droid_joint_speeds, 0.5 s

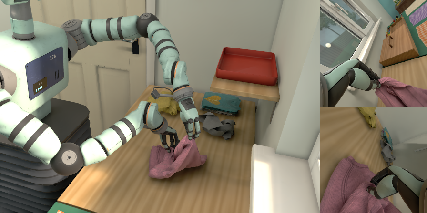R joints 59 10 -48 79 55 -82 15, 538 70 61, 24 -22 -95, 42 90 -10, 1, tips 14 35 103, 17 48 105, 3 48 104. L joints 106 37 -97 78 94 -32 30, 624 -30 222, 18 -8 -98, -63 76 -17, 0, tips 11 -31 106, 18 -42 105, 3 -41 106. Torso joints 228. Base. Camera 719 -689 723, -24 82 -52, 95 30 2

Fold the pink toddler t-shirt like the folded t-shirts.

[0.00, 0.13, 0.02, 0.36, 0.18, -0.32, 0.25, 1.00, 0.000, 0.002, 0.000, 0.000, 0.000, 0.000, 0.000, 0.000, 0.000, 0.00, 0.00, 0.00, 0.00, 0.00, 0.00, 0.00, 1.00, 0.000, 0.000, 0.000, 0.000, 0.000, 0.000, 0.000, 0.000, 0.000, 0.001, 0.000, 0.000, 0.000]
